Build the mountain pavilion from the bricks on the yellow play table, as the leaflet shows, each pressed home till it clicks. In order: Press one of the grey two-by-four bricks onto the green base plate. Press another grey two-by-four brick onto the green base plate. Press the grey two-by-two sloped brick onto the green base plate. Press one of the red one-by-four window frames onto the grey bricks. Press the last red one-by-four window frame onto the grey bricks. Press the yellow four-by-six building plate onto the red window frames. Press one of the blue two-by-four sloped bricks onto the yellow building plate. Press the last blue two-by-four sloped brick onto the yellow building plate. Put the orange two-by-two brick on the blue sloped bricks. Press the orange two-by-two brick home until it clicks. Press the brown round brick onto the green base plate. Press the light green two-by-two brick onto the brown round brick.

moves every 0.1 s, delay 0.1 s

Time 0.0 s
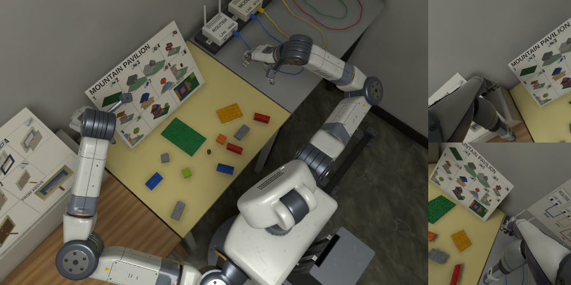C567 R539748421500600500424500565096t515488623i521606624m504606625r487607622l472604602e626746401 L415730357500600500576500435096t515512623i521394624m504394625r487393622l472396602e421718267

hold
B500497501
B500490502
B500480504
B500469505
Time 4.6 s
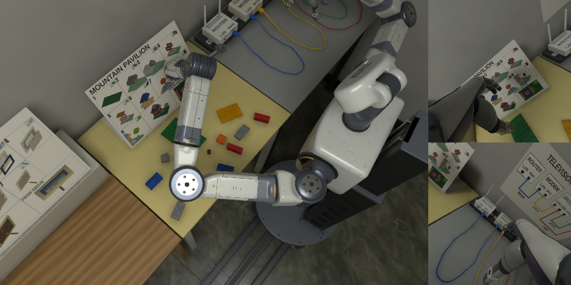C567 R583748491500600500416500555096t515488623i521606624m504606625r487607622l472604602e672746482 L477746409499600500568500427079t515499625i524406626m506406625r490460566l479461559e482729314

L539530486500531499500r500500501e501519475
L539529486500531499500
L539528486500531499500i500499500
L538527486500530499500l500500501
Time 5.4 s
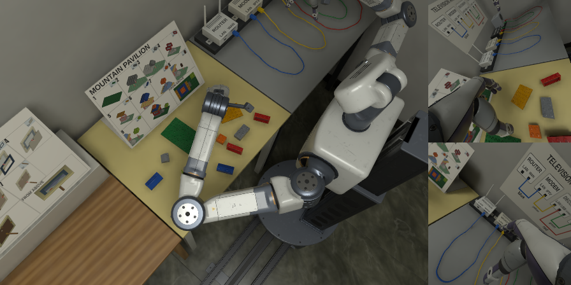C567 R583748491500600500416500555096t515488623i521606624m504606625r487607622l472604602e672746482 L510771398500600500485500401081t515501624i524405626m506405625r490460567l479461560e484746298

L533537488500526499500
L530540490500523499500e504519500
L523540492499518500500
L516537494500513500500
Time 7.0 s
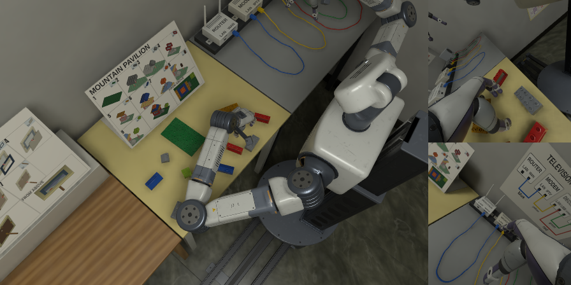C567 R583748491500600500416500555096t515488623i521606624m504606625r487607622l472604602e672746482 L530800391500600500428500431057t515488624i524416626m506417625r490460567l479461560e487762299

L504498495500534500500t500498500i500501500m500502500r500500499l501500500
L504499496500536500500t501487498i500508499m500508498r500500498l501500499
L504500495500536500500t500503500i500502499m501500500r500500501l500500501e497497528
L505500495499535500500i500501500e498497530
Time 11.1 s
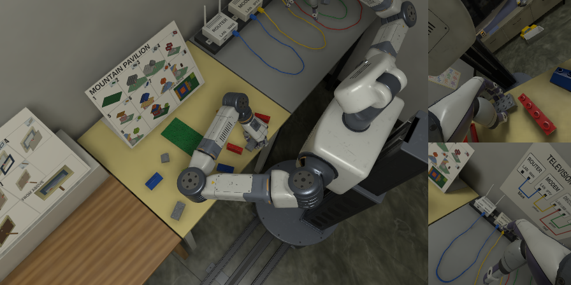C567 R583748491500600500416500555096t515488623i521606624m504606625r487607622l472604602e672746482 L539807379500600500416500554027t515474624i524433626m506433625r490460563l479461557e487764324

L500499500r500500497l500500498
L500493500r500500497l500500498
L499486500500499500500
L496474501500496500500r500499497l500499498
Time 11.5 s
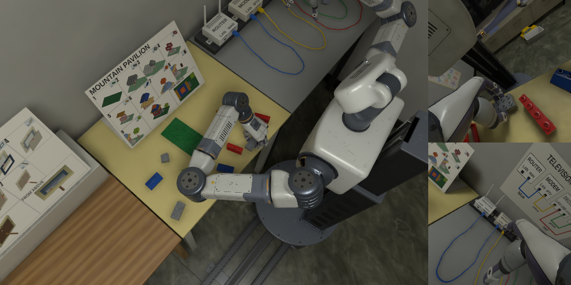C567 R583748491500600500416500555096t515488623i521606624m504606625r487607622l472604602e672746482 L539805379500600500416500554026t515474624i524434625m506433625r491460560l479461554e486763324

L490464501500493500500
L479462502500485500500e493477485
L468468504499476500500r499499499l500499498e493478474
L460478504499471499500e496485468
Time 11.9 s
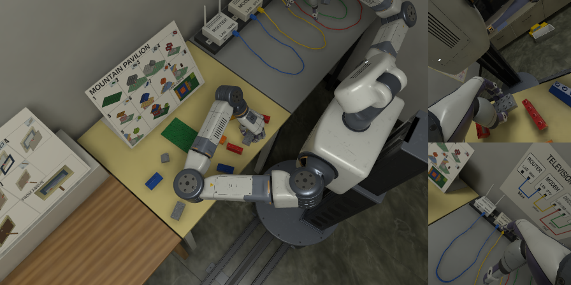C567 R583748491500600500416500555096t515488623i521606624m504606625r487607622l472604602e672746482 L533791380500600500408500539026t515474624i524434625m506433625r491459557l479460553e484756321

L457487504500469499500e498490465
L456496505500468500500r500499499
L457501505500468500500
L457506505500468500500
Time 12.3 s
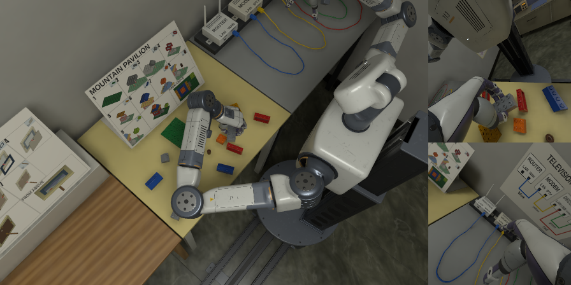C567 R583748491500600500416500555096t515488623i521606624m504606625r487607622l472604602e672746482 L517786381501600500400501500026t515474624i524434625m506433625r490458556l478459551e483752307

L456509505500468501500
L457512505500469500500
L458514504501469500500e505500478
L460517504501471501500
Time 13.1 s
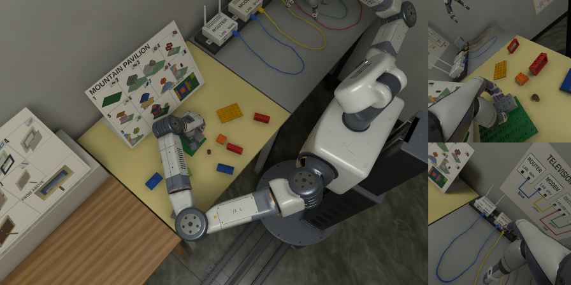C567 R583748491500600500416500555096t515488623i521606624m504606625r487607622l472604602e672746482 L482798384502600501437502423026t515474624i524434625m506433625r490458556l478459551e487754291

L494514501500495501500
L498508501
L500503500
L501501500
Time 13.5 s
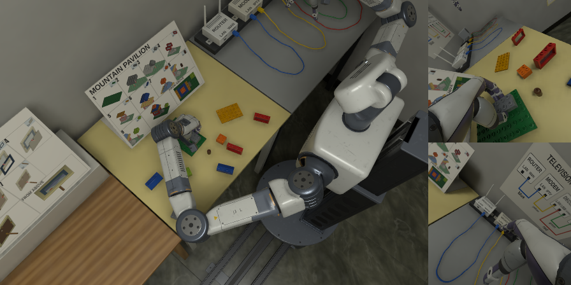C567 R583748491500600500416500555096t515488623i521606624m504606625r487607622l472604602e672746482 L479802385501600500443501418026t515474624i524434625m506433625r490458556l478459551e488755290

hold
hold
L500502502
L500505503499500501500
L500506502
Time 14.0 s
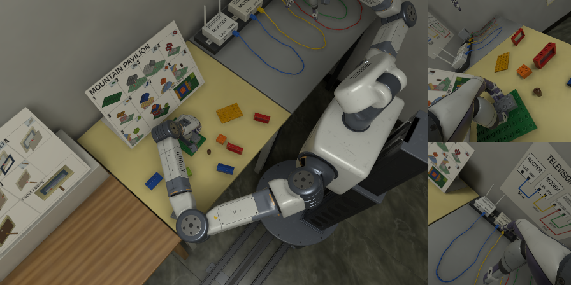C567 R583748491500600500416500555096t515488623i521606624m504606625r487607622l472604602e672746482 L480803385501600500442501418026t515474624i524434625m506433625r490458556l478459551e488756290

hold
L499502500
L499503500
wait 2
L498502499
L497502499
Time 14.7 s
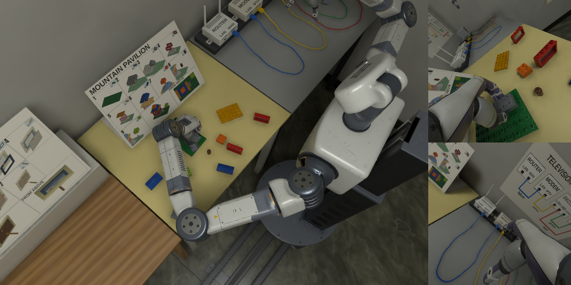C567 R583748491500600500416500555096t515488623i521606624m504606625r487607622l472604602e672746482 L480804386500600500442500418026t515474624i524434625m507433625r490458556l478459551e488756291

hold
L499501500
L500501500
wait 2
L500502500t503470490i498515496m499513495r500499500
L500503500t504469488i498516495m499514494
L500504500
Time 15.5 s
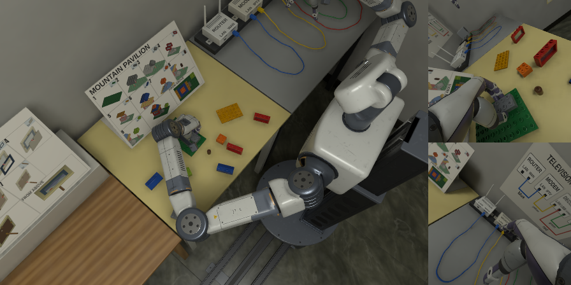C567 R583748491500600500416500555096t515488623i521606624m504606625r487607622l472604602e672746482 L479804385500600500442500418026t515474624i524434625m506433625r490458556l478459551e488756291

L500505500
L500506500
L500508500
L500511500
L500514500
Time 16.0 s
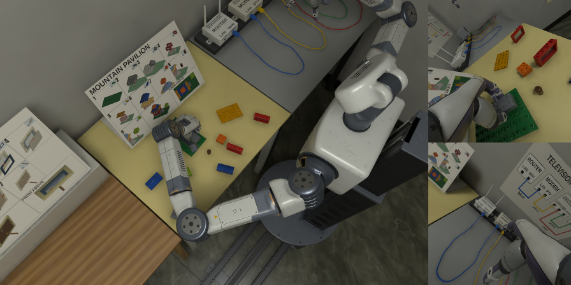C567 R583748491500600500416500555096t515488623i521606624m504606625r487607622l472604602e672746482 L479805386500600500442500418026t515474624i524434625m506434624r490457556l478459551e488756291

L499517500
L499519499e500502501
L499517499e500502501
hold
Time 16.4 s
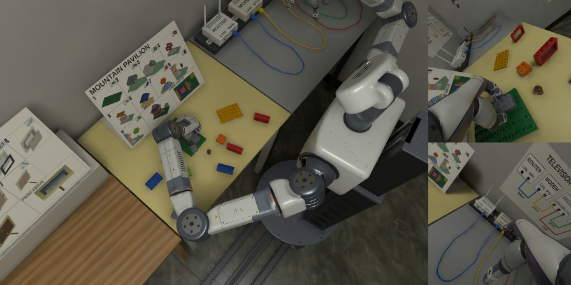C567 R584748491500600500416500555096t515488623i521606624m504606625r487607622l472604602e672746482 L479806386500600501443500418026t515475624i524435625m506434624r490457556l478459551e488757291

hold
L500509500t502475493i498511497m500509497
L500502500499500500500t501491498i499504499m500503499
L500500500500500500500t500501500i500499500m500499500
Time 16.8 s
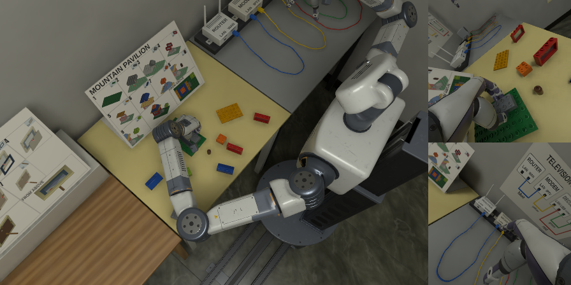C567 R584748491500600500416500555096t515488623i521606624m504606625r487607622l472604602e672746482 L479806386500600500443500418026t515475624i524435625m506434624r490457556l478459551e488756291

Lt500503500i500497500m500497500
L500501500t500505500i500495500m500496500
Lt500505500i500492500m500493500r500502503l500500503
Lt500503500i500494500m500495501r500503504l500501503
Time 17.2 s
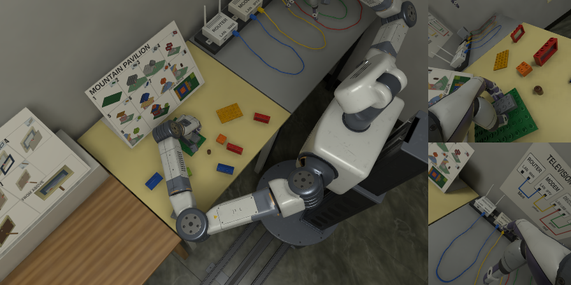C567 R583748491500600500416500555096t515488623i521606624m504606625r487607622l472604602e672746482 L479806386500600500443500418035t515480624i523430625m506430624r490457556l478459551e488756291

L500499500r500502506l501502506
L500494500t501500500m500499501l500501503
L500487499l500500503
L499483493500499500500t500499500r500500502l500500502
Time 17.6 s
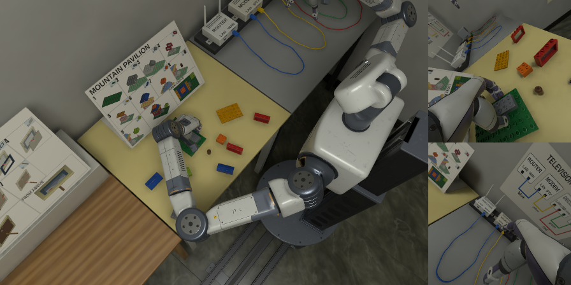C567 R583748491500600500416500555096t515488623i521606624m504606625r487607622l472604602e672746482 L479804386500600500443500418042t515482624i524425625m506426625r490460563l478460556e488756291

L497482484500498500500t500506500i500493500m500493500r500500502
L495485467500497500500t500518500i500481500m500481500r500500502l500500501
L493488453500496500500t500519500i500482500m500482500r500500502l500500501
L492492444500495499500m500488500
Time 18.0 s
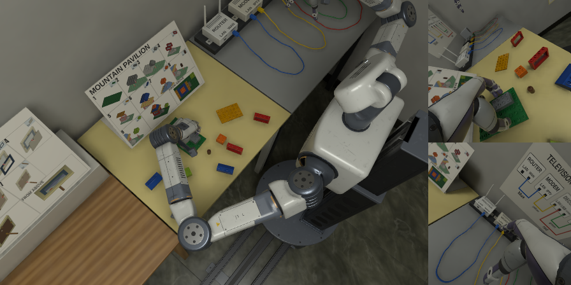C567 R583748491500600500416500555096t515488623i521606624m504606625r487607622l472604602e672746482 L478797376499600500445500416066t515493624i524412625m507413626r490460565l478460558e489753284

L491494441500495499500t500505500e524484452
L491498440500495500500
L491499440500495500500
L492501441499494499500
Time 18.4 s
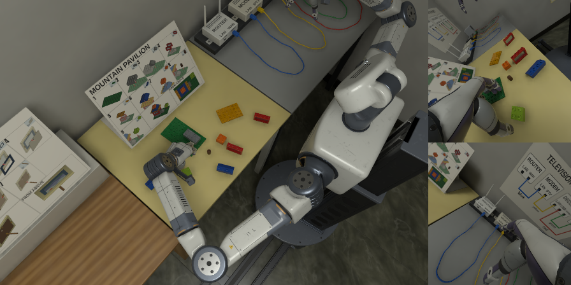C567 R583748491500600500416500555096t515488623i521606624m504606625r487607622l472604602e672746482 L475795351499600501452500412081t515501624i524406625m507405626r490460566l478460559e500747263

L491502441499494499500
L491505444499495500500
L492507446500495500500
L494508454500496500500
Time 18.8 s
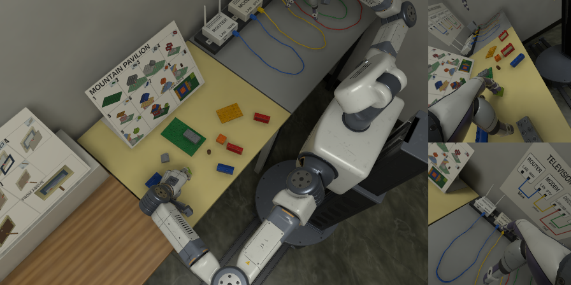C567 R583748491500600500416500555096t515488623i521606624m504606625r487607622l472604602e672746482 L471796326500600500459500409081t515501624i524406625m507405626r490460566l478460559e513740249

L494509464499497500500
L496510476499498500500
L498510486
L499507494
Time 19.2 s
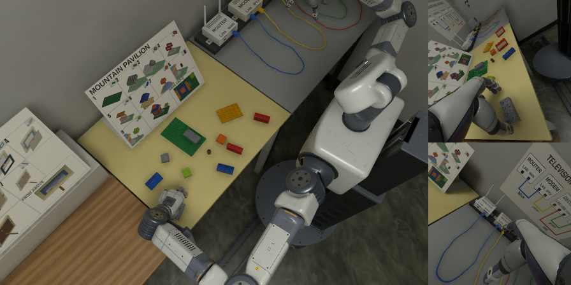C567 R583748491500600500416500555096t515488623i521606624m504606625r487607622l472604602e672746482 L470800313500600500463500407081t515501624i524406625m507405626r490460566l478460559e520736244

L499504498
hold
hold
hold
L499505501
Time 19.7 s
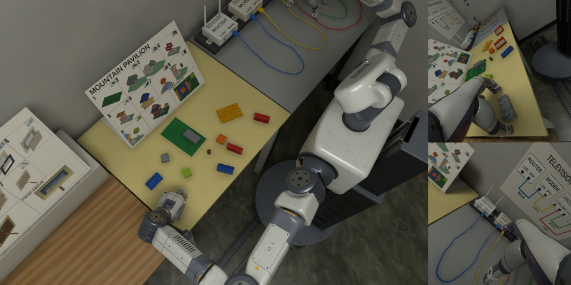C567 R583748491500600500416500555096t515488623i521606624m504606625r487607622l472604602e672746482 L470802311500600500463500407081t515501624i524406625m507405626r490460566l478460559e520735244

L498511501t500494500i500506500m500505499
L499513501
L499511500t500494500i500506500m500505500
L500507500t500495500i500506500m500505500
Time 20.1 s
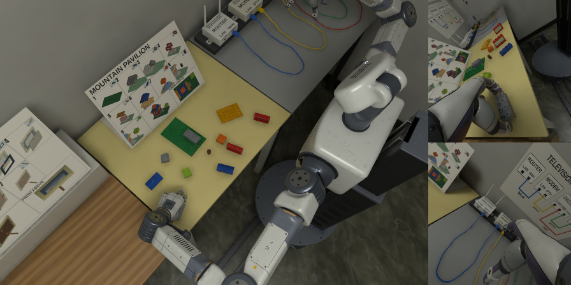C567 R583748491500600500416500555096t515488623i521606624m504606625r487607622l472604602e672746482 L469806312500600500463500407071t515496624i524411625m506410625r490460566l478460559e519736244

Lt500495500i500506500m500505500
Lt500495500i500506500m500505500
Lt500499500i500501500m500505500
Lm500505500
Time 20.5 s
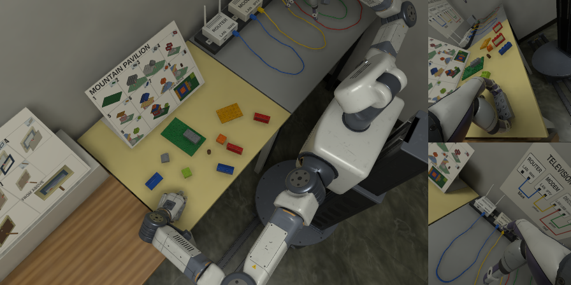C567 R583748491500600500416500555096t515488623i521606624m504606625r487607622l472604602e672746482 L469807312500600500463500407062t515492624i524416625m506415625r490460566l478460559e519737245

Lt500494500i500503500m500502500
Lt501481499i499509500m500506499r500500498l501500499
Lt502469496i499514499m500512498r500500497l501500497
Lt502466494i499516498m499515497r500500497
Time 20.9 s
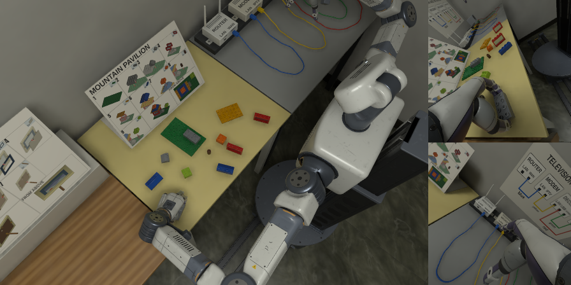C567 R583748491500600500416500555096t515488623i521606624m504606625r487607622l472604602e672746482 L469807312500600500463500407059t515491624i523417625m507417625r490460565l479460558e519737245

Li499518498m499516497r500500497l501500498
Lr500500497l501500498
Lm500516496r500500497l500500498
L500499500t502467493r500500497l500500498
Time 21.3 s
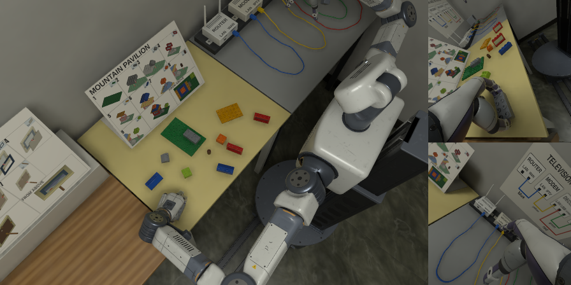C567 R583748491500600500416500555096t515488623i521606624m504606625r487607622l472604602e672746482 L469807312500600500463500407058t515490625i524418625m506417625r490460561l479460555e519737245

L500495500
L500489501500499500500r500499497l500499498
L501483510500494500500
L502481521500488500500
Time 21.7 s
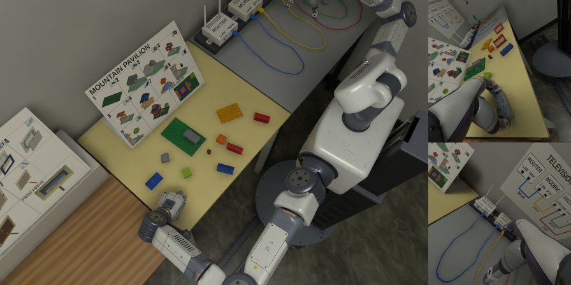C567 R583748491500600500416500555096t515488623i521606624m504606625r487607622l472604602e672746482 L469804312500600500464500407058t515490624i524418625m507417625r491459558l479460553e520736244

L503482533500481500500r499499499l500499499
L504485543500476499500
L505488548501473500500
L505491549500472500500t503467493r500498499
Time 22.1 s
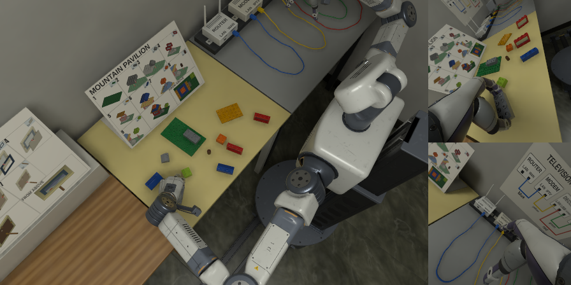C567 R583748491500600500416500555096t515488623i521606624m504606625r487607622l472604602e672746482 L470797325500600499488499401058t515490624i524418625m507417625r490459557l478459552e519736244

L505494549500471500500
L505496549501471500500
L505497550501471500500
L505498550501471500500e469516532
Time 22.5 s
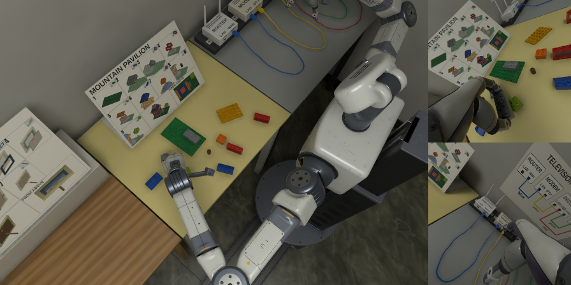C567 R583748491500600500416500555096t515488623i521606624m504606625r487607622l472604602e672746482 L472794348501600500534500406058t515490624i524418625m507417625r490457556l478458551e513740249

L505500549500472500500
L504502547500473500500
L504505542501475500500
L503507535501478501500
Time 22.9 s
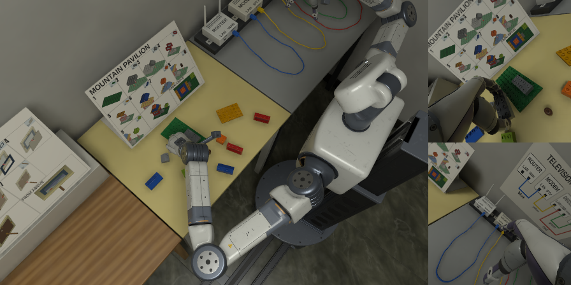C567 R583748491500600500416500555096t515488623i521606624m504606625r487607622l472604602e672746482 L473794366501600500564499423058t515490624i524418625m507417625r490457556l478458551e499748264

L503511525500484501500
L502514516500490500500
L501515507
L500514502
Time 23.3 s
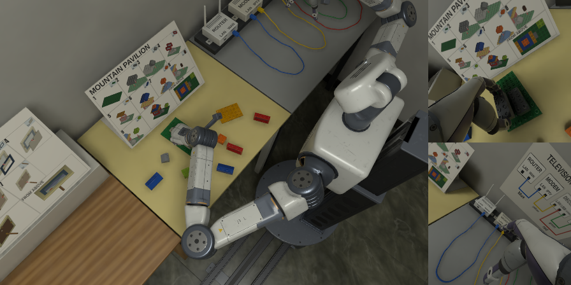C567 R583748491500600500416500555096t515488623i521606624m504606625r487607622l472604602e672746482 L474799378500600501581500441058t515490624i524418626m507417625r490457556l478458551e492755278

L500510500
hold
L500501500
hold
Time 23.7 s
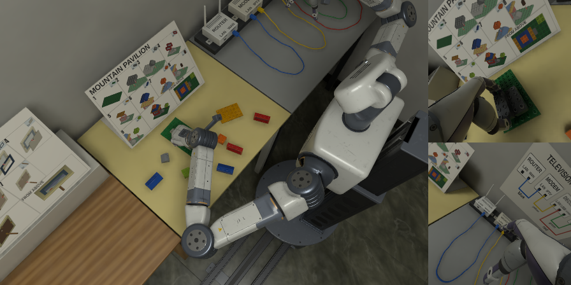C567 R583748491500600500416500555096t515488623i521606624m504606625r487607622l472604602e672746482 L474803378500600501581500441058t515490624i524418626m507417625r490457556l478458551e492757279

hold
L500501502499499500500
L501502503
L501503503
L500504500
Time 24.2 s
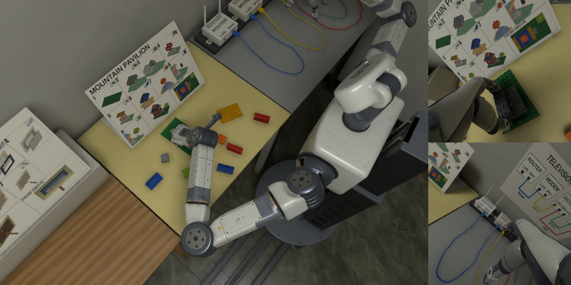C567 R583748491500600500416500555096t515488623i521606624m504606625r487607622l472604602e672746482 L474803379500600500581500442058t515490624i524418626m507417625r490457556l478458551e492757280

L500504500
L500503500
L500502500
hold
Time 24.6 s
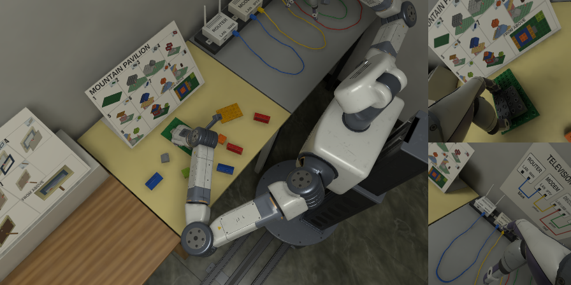C567 R583748491500600500416500555096t515488623i521606624m504606625r487607622l472604602e672746482 L474804379500600500581500442058t515490624i524418625m507417625r490457556l478458551e492758280

hold
L500501501
L501502502500501500500
hold
Lt504467494m499516497
L500501500500500500500
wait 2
L500505500
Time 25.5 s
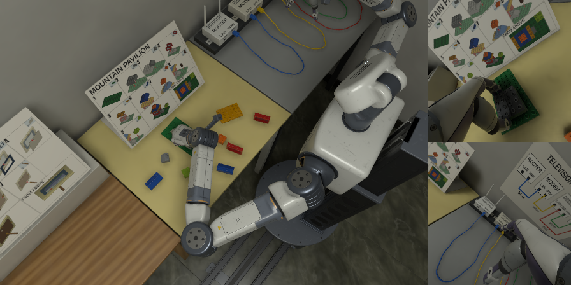C567 R583748491500600500416500555096t515488623i521606624m504606625r487607622l472604602e672746482 L474804379500600501581500441058t515490624i524418626m506418625r490457556l478458551e492758281

L500508500
L501511500
L500514500
L500517500
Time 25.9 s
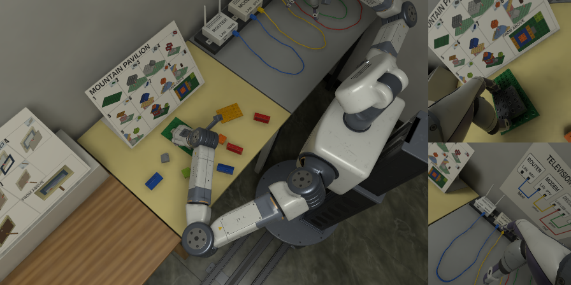C567 R584748491500600500416500555096t515488623i521606624m504606625r487607622l472604602e672746482 L474805379499600501581501441058t515490624i524418625m506418625r490457556l478458551e492758280

L500518500t502466494
hold
hold
hold
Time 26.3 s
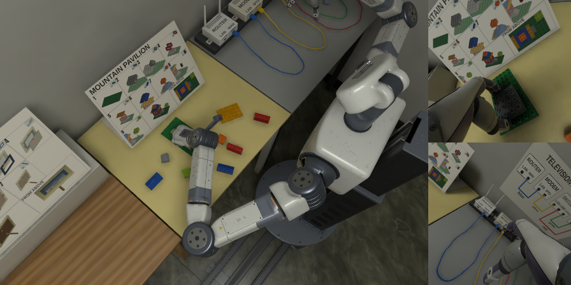C567 R584748491500600500416500555096t515488623i521606624m504606625r487607622l472604602e672746482 L474806379499600501581501442058t514491624i523418625m506418625r490457556l478458551e492759281

L500509500t501482499i499508500m500508499
L500502500500500500500t500499500i500499500m500500501
L500500500t500502500i500498500m500498500
Lt500503500i500496500m500496500
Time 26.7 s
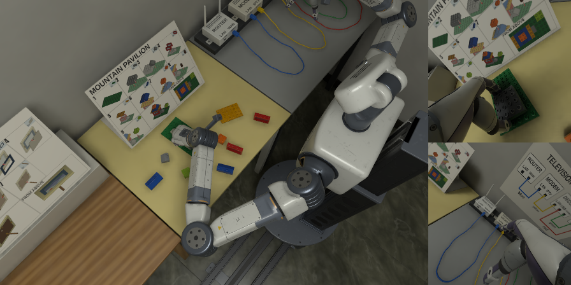C567 R583748491500600500416500555096t515488623i521606624m504606625r487607622l472604602e672746482 L474805380500600501581500442060t514492624i523418626m506418625r490457556l478458551e492759281

Lt501507500i500491500m500491500r500501502l500501502
Lt501506500m500492500r500503503l500501504
L500500500t501502500i500496500r500501505l500501503
L500499500m500499500r500501503l501502503
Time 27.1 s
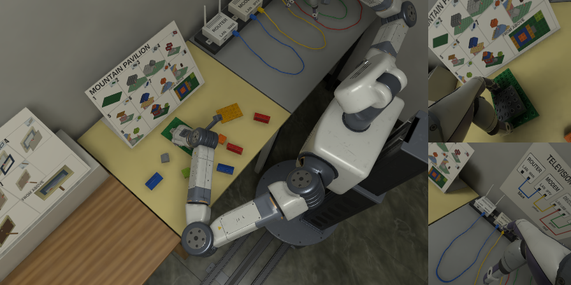C567 R583748491500600500416500555096t515488623i521606624m504606625r487607622l472604602e672746482 L474806379500600501581501442076t515499624i523409626m506409625r490459559l478460554e492759281

L500494500t500498500m500501500r500500502l501502503
L500487500r500500502l501501503
L500482500r500500502e497489500
L500481500r500500502l500500502
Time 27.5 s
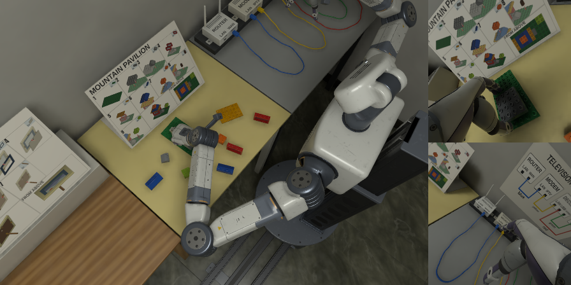C567 R583748491500600500416500555096t515488623i521606624m504606625r487607622l472604602e672746482 L474802379500600501581501442074t515497624i523409626m506409625r490459562l479461558e492758281

L500487500r500500502
Lr500500502
Lr500500502
hold
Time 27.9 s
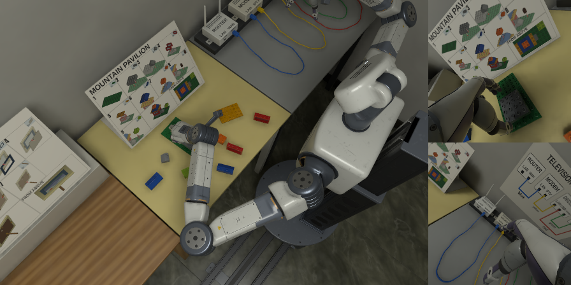C567 R583748491500600500416500555096t515488623i521606624m504606625r487607622l472604602e672746482 L474798379500600501581501442074t515497624i523409626m506409625r490459564l478462559e491755281

hold
Lt500501500i499498500m500506499
Lt500506500i497493500m499526490
Lt500511500i494489499m499540473
Lt500512499i493490499m500536458
Lt500509498i495493498m501520466
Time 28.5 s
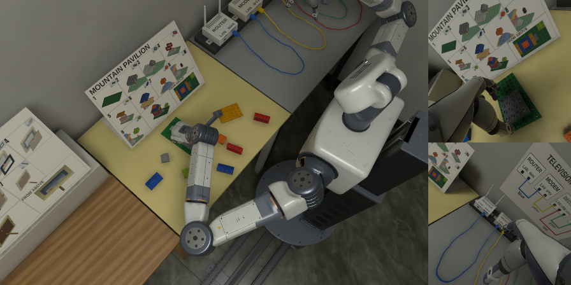C567 R583748491500600500416500555096t515488623i521606624m504606625r487607622l472604602e672746482 L474798379500600501581501442070t515504624i520401625m505437613r490459566l478462559e491755281

Lt500504499
Lm501502493
Lm500500495
Lm500500496
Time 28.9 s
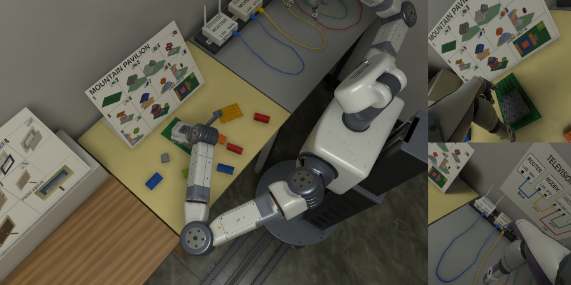C567 R583748491500600500416500555096t515488623i521606624m504606625r487607622l472604602e672746482 L474798379500600501581501442071t515512623i515397625m506457579r490459566l478462559e491755281

L499499499500501500500t500492502i500508501
L497498498500503500500t500489502i500512501m500500499
L493496495500507500500t500487501
L487496490500514500500t500489500i500505499
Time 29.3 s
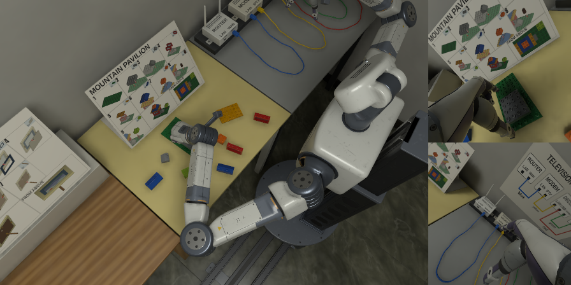C567 R583748491500600500416500555096t515488623i521606624m504606625r487607622l472604602e672746482 L474797379500600501580501440059t515505625i515406627m506457575r490459566l478462559e491755280

L481498485500520500500t500491499i500507499
L475500480499525500500t500490499i500509499
L473501478499528500500t500490500i500509500
L474503480500527500500i500505500m500500499
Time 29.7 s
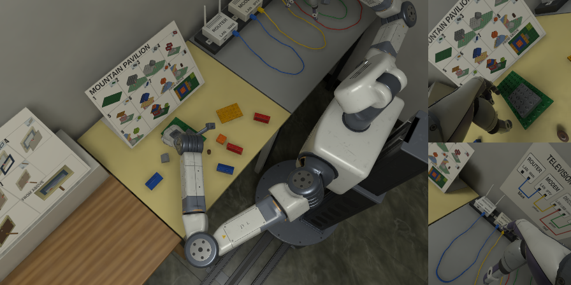C567 R583748491500600500416500555096t515488623i521606624m504606625r487607622l472604602e672746482 L467796373500600500561500421041t515492624i515416625m506457574r490459566l478462559e495751272

L477505482501524500500t500501500i500501500m500500499
L481507485501520500500t500497500i500506500
L485507488500516500500t501486498i501516498m500500498r500500498l501499498
L490508493500511501500t500499500i500502500m500500501r500501500l500499500
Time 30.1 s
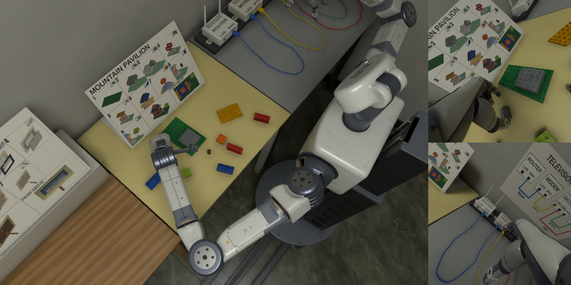C567 R583748491500600500416500555096t515488623i521606624m504606625r487607622l472604602e672746482 L457798365500600500530500405033t515487624i515422625m506457574r490459566l478462559e497750267

L494508496500506501500t500503500i500494500l500500501
L498506498500503500500
L500503499r500500501
hold
